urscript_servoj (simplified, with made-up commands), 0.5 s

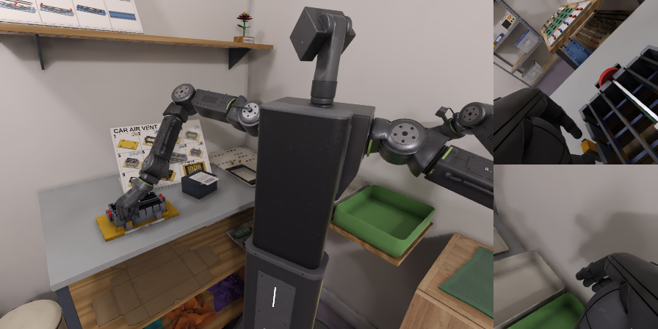R joints -40 68 66 140 106 -72 35, 324 -268 308, -11 51 -85, 98 18 -2, 81, tips 13 -10 103, 18 89 104, 3 90 105, -11 90 102, -24 88 86. L joints 140 79 81 115 -22 -27 -87, -232 522 57, -8 -1 -100, 93 -36 -7, 11, tips 12 -23 105, 12 -57 106, 6 -36 60, -8 -34 53, -18 -33 49. Torso joints 731. Base. Camera -657 -159 578, 81 44 -40, 49 -87 4
right: servoj([-0.6956, 1.1850, 1.1464, 2.4478, 1.8517, -1.2641, 0.6187])
right: rq_move(0)
right: set_thumb([0.013, -0.010, 0.103])
right: set_index([0.018, 0.089, 0.104])
right: set_middle([0.003, 0.090, 0.105])
right: set_ring([-0.011, 0.090, 0.102])
right: set_little([-0.024, 0.088, 0.086])
left: servoj([2.4355, 1.3793, 1.4155, 1.9985, -0.3786, -0.4757, -1.5243])
left: rq_move(220)
left: set_thumb([0.012, -0.023, 0.105])
left: set_index([0.012, -0.057, 0.106])
left: set_middle([0.006, -0.036, 0.060])
left: set_ring([-0.008, -0.034, 0.053])
left: set_little([-0.018, -0.033, 0.049])
set_torso([0.731])
set_base([0.000, 0.000, 0.0000])

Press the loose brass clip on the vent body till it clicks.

left: servoj([2.4179, 1.3454, 1.4623, 2.0489, -0.3077, -0.4819, -1.5906])
left: rq_move(219)
left: set_index([0.012, -0.056, 0.106])
left: set_middle([0.006, -0.036, 0.063])
left: set_ring([-0.008, -0.034, 0.055])
left: set_little([-0.018, -0.033, 0.050])
set_base([0.000, 0.000, 0.0003])
